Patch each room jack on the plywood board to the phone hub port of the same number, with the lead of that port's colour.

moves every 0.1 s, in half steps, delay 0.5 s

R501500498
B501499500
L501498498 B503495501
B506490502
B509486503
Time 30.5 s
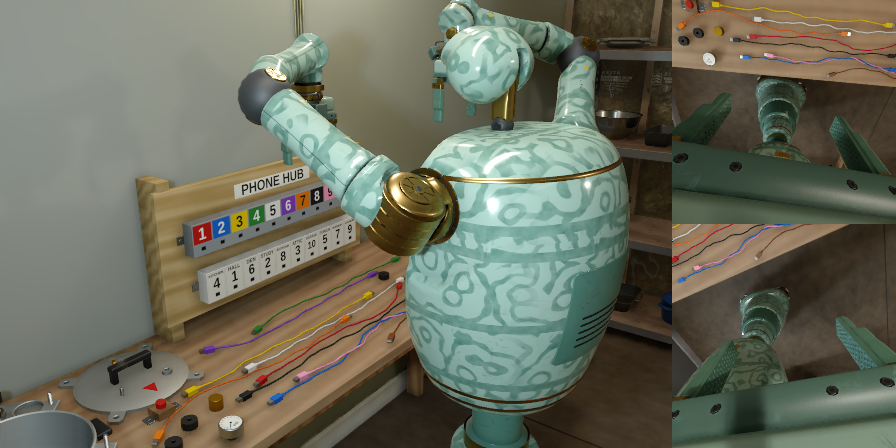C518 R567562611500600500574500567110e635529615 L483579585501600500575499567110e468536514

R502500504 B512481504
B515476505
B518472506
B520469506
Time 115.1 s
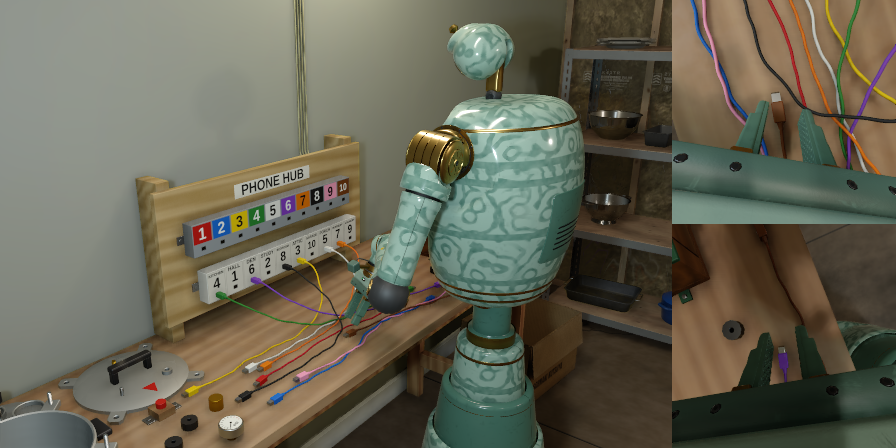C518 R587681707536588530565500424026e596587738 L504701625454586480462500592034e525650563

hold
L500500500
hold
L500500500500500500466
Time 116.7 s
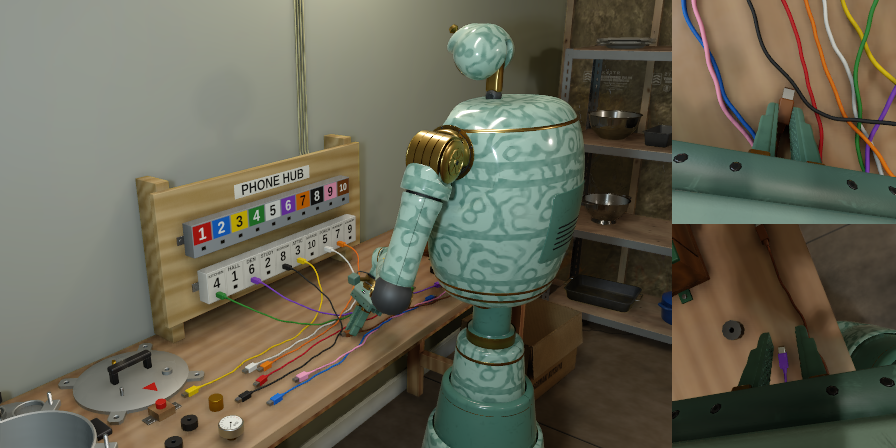C518 R587681707536588530564500424026e596587738 L504707624453586481461500592014e526651563

L484382536499540502500e492500514
L478376541499546502500e483500528
L475376544499548502500e485502542
L473376547500550503500
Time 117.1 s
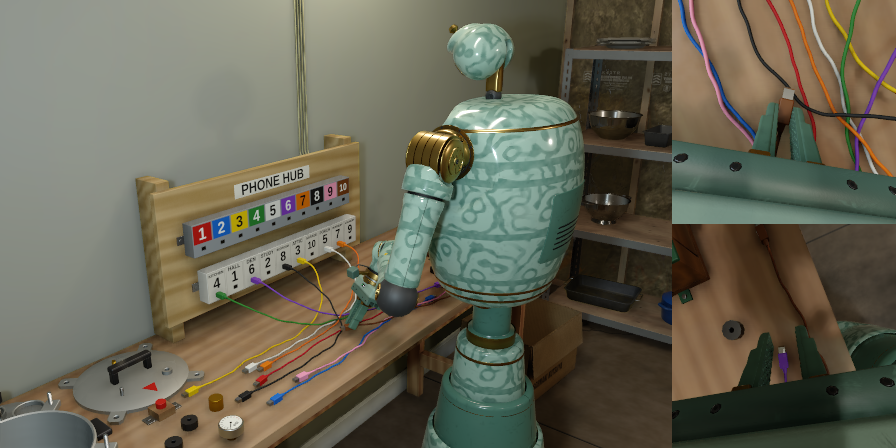C518 R587681707536588530564500424026e596587738 L504699627452587485471500596014e531652562

L471380556500550503500e518506583
L466396572500550500500e525502610
R502500501 L463422591500548500500e497490610
L464466609500542503500e432470569
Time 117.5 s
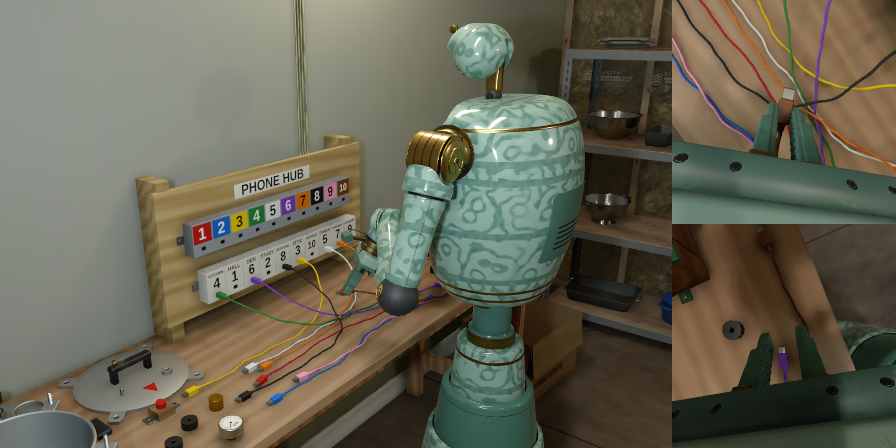C518 R587681707536588530564500424026e595587738 L500674634450587501501500600014e529652567

L469510616500534503500
L485552608502526501500
L501580598503522500500
L516596586504518501500
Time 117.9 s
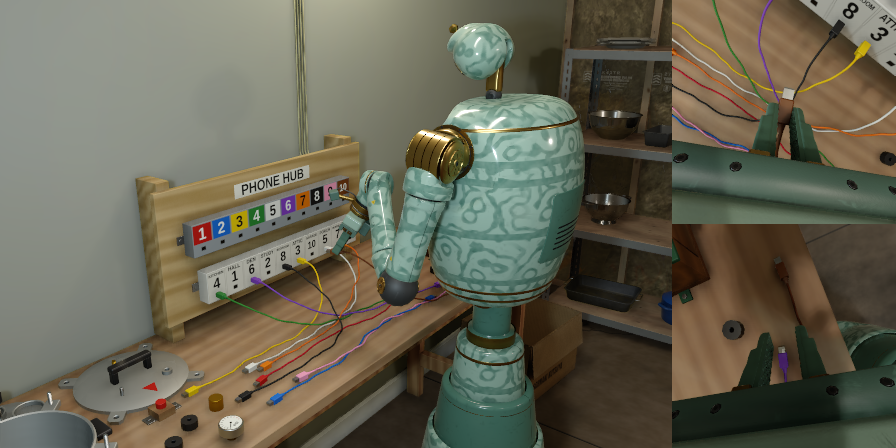C518 R587681707536588530564500424026e596587738 L493651648454587519537499593014e531652588

L517598578503514500500
L501584570503510500500
L483562563
L475536544
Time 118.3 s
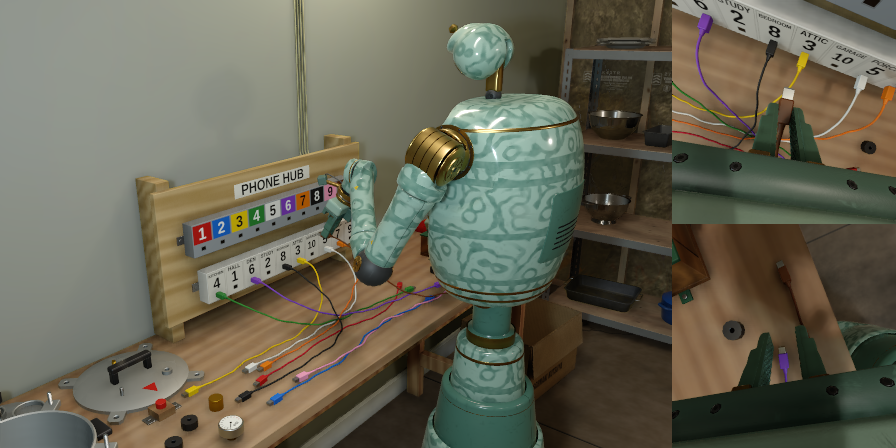C518 R586681707536588530565500424026e596587738 L488656671458586528557501582014e513644593

L479514527e484482520
L487504513e487488507
hold
L500500500
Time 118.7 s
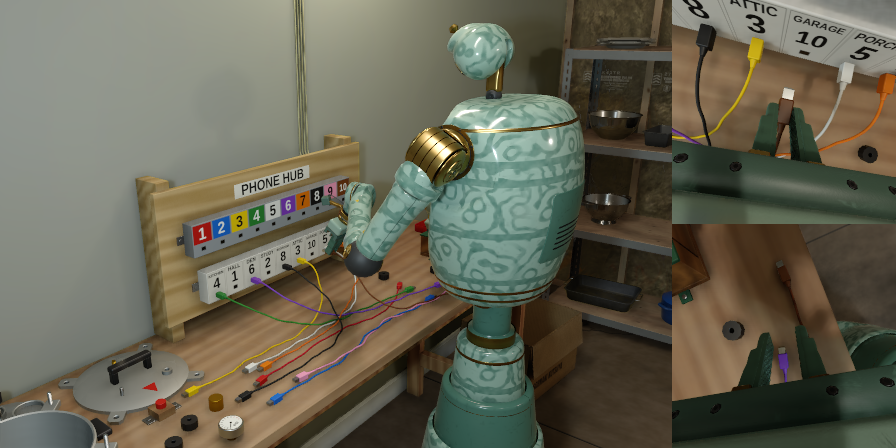C518 R587681707536588530565500424026e596587738 L489675687461586533564500577014e511641599

hold
hold
L495500503
L489500507
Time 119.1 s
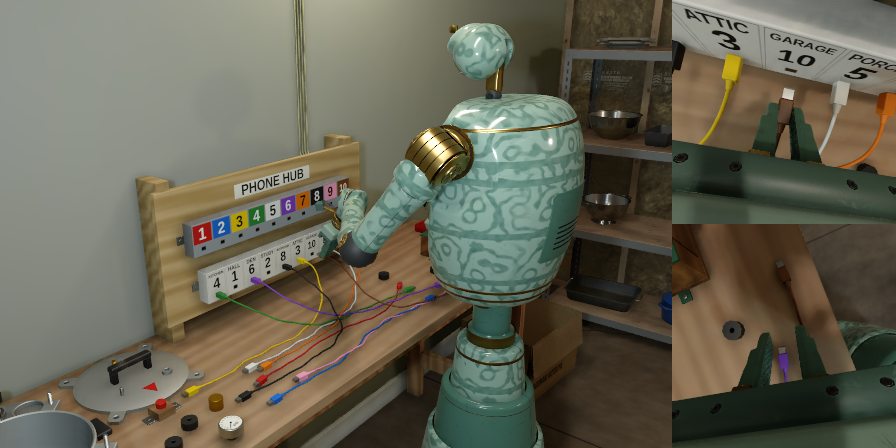C518 R587681707536588530565500424026e596587738 L485678693461586533564499577014e509638602

L487500510
L485502509502500501500
L487502510
L488504508
L491502508
L491500508
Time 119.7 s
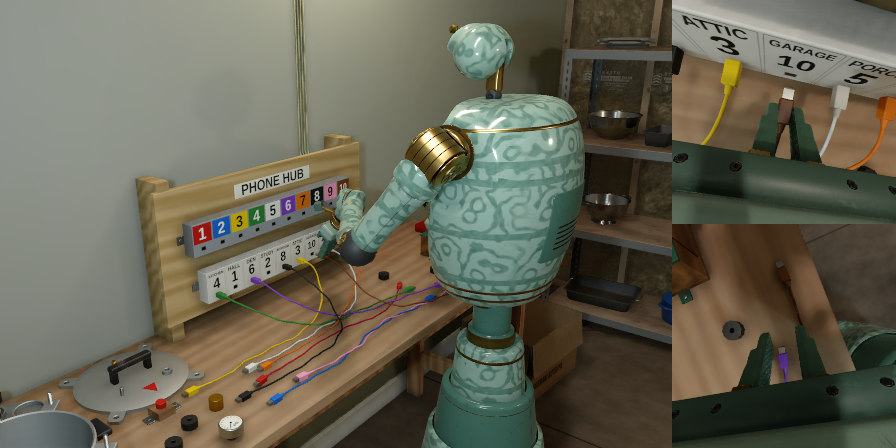C518 R587681707536588530564500424026e596587738 L484678694461586533564499577014e509637604

L490498510
L486498512
L482498513
L482498513
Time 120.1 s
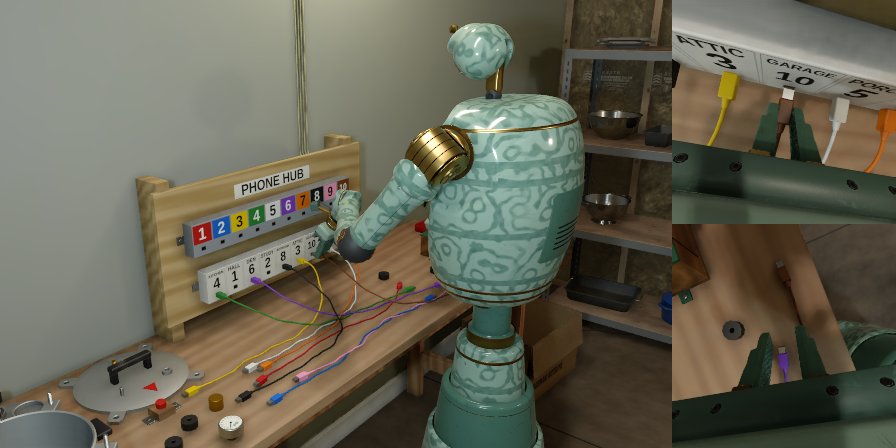C518 R587681707536588530564500424026e596587738 L481679696460585534564499577014e508636605

L479500517
L476500517
L476500517
hold
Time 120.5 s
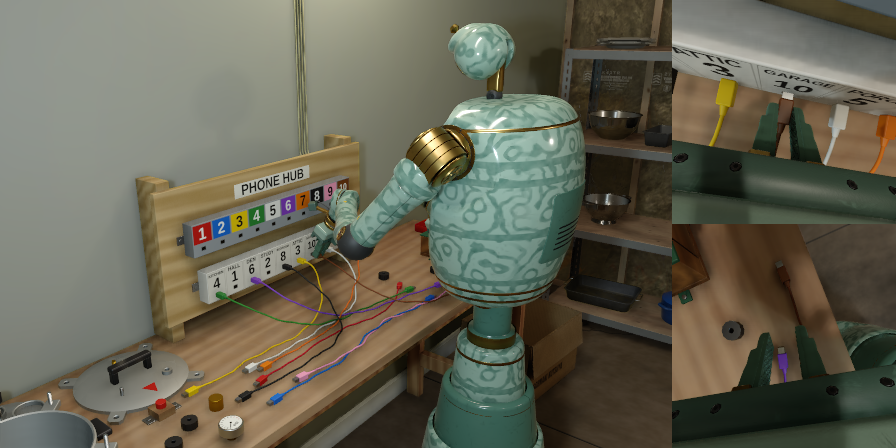C518 R587681707536588530565500424026e596587738 L480679697461586533564499577014e508635607

hold
hold
L491500505
L501500498
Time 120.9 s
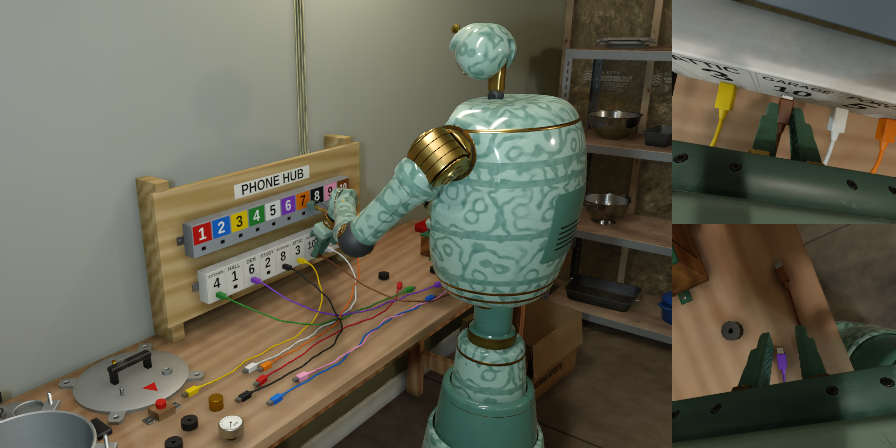C518 R587681706536588530565500424026e596587738 L479679698462587533564499577014e507634608

L502500497
hold
hold
hold
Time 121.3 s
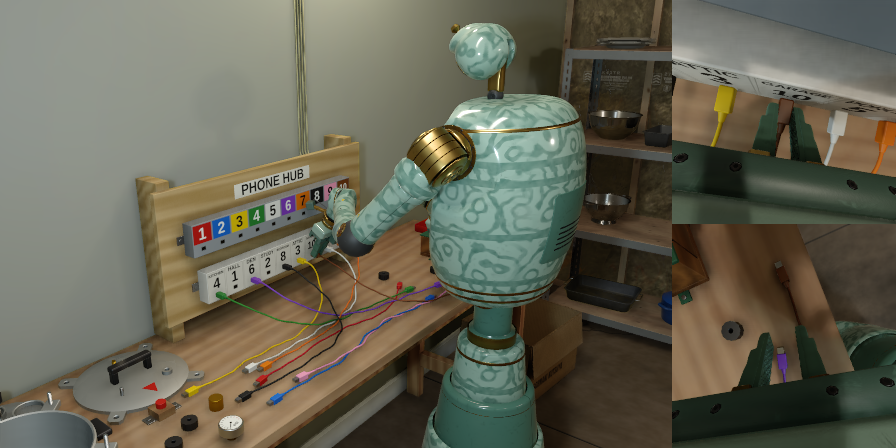C518 R587681707536588530564500424026e596587738 L479679698462586533564499577014e507634608

hold
L501498498500502500512
hold
hold
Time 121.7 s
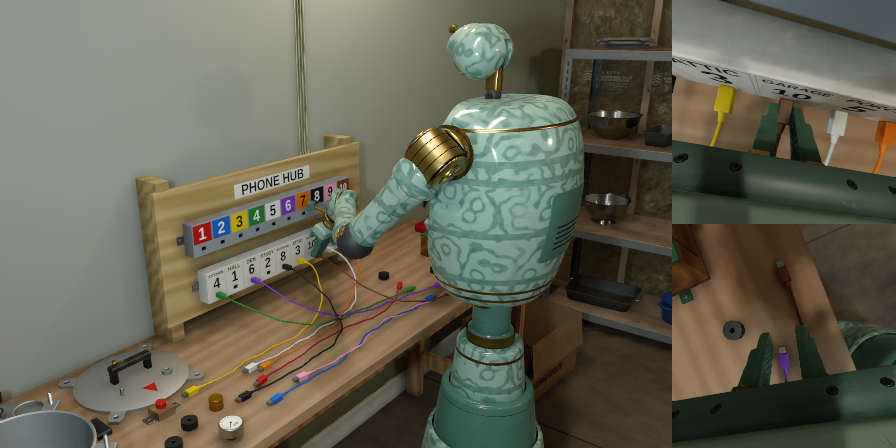C518 R587681707536588530564500424026e596587738 L479679698460585534564499577014e508635607

L501500498
L504496495
L509486492
L516470480500498500500
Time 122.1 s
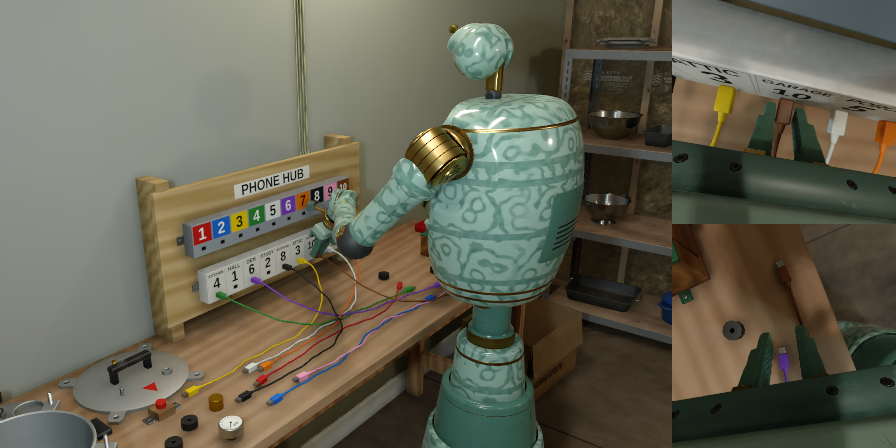C518 R587681707536588530564500424026e596587738 L479679698461585534564499577026e507635607

L524456463500494500500
L521460432500486500500e508524455
L506478400500474500500e511532435
L493496377498464499500e519538421
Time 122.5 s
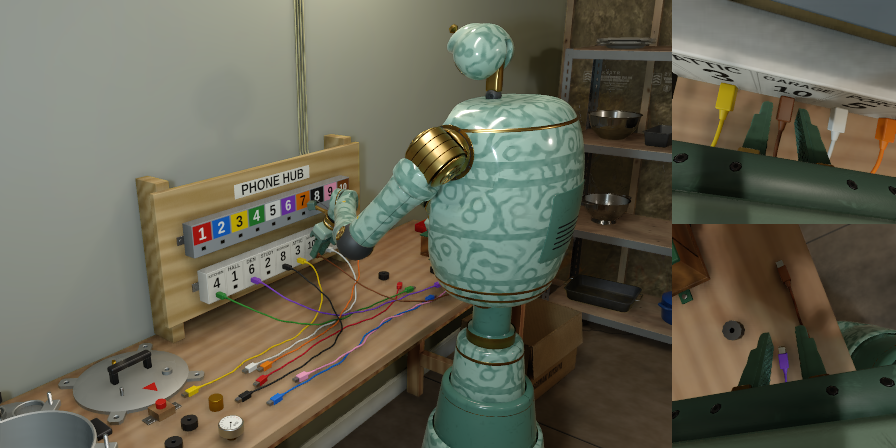C518 R587681707536588530564500424026e596587738 L480678697461585534564499576026e508636606

L487502369498460499500e528536417
L482504368497460500500e530530417
L478506370499460502500e529524418
L472508368499458502500e529518418
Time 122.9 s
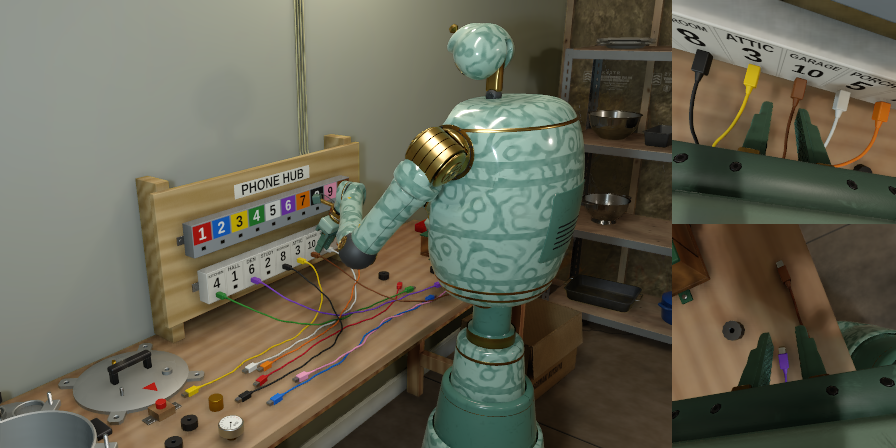C518 R587681707536588530564500424026e596587738 L484671683457585530556499583026e509641596

L465510370498458499500e527510422
L461514372498460499500e521502422
L457516374498460499500e517496424
L453516376498460499500e513492429
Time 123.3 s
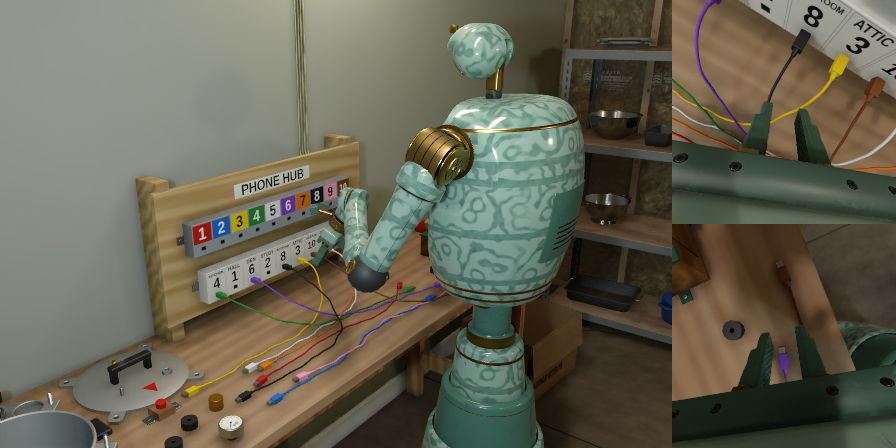C518 R587681707536588530564500424026e596587738 L480671656451586517531499595026e515647578

L450516376498460499500e511486432
L450514376499460502500e508482435
L452514377499460502500e507480437
L452516377498460499500e506480444
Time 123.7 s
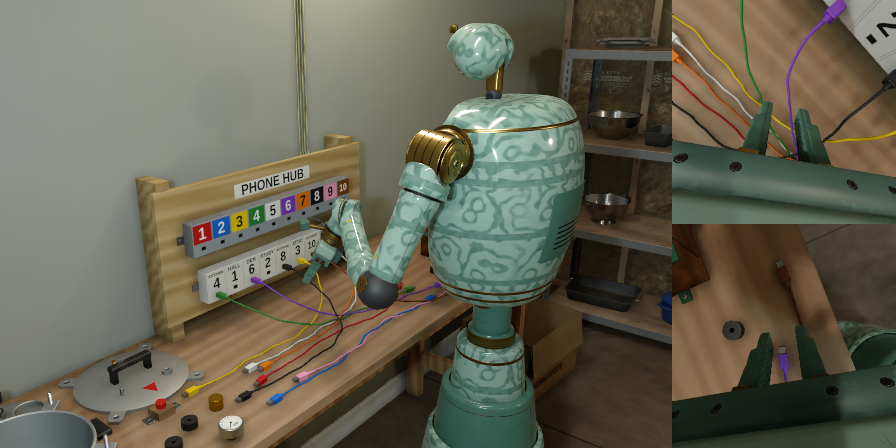C518 R587681707536588530564500424026e596587738 L472674629449586502502499600026e520648561

L452516377498460499500e504478450
L452516380500460500500e503476454
L454516381500460500500e501478460
L454522384500462500500e499480469
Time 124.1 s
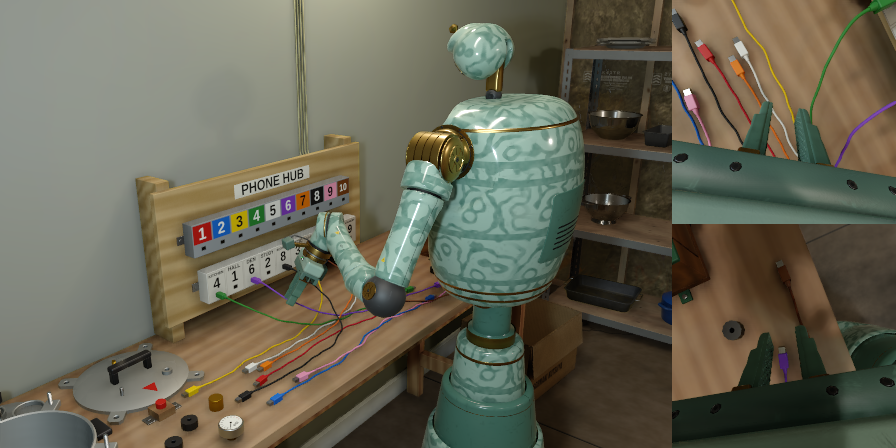C518 R587681707536588530564500424026e596587738 L462677603451586487474499596026e522644546

L456534388500462500500e496484479
L463546402498464499500e493490489
L470552422497468500500e489496501
L478546447499476502500
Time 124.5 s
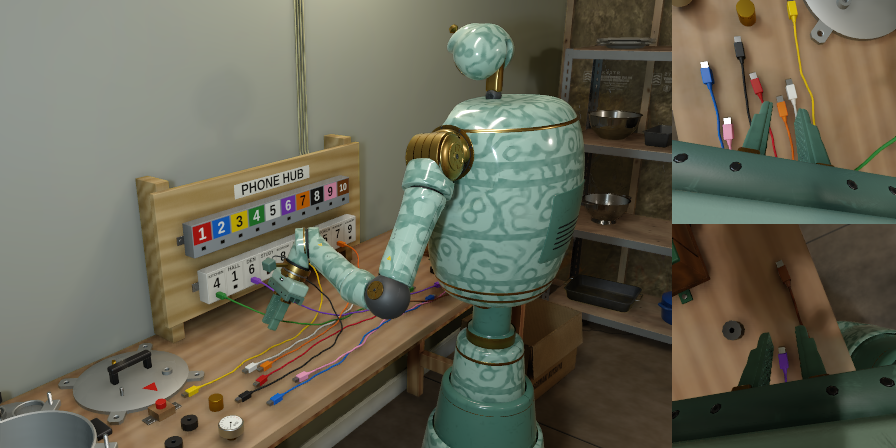C518 R587681707536588530564500424026e596587738 L452681577457587474447499585026e522639536

L488534467500484500500
L495520483500492500500
hold
hold
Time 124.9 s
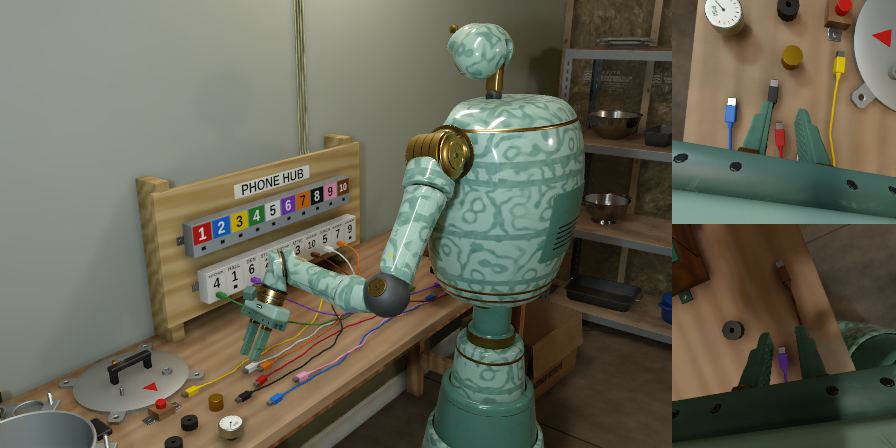C518 R587681707536588530564500424026e596587738 L444690556466587463426500568026e521637534

hold
L502500501
L502502501
L502510501500502500500
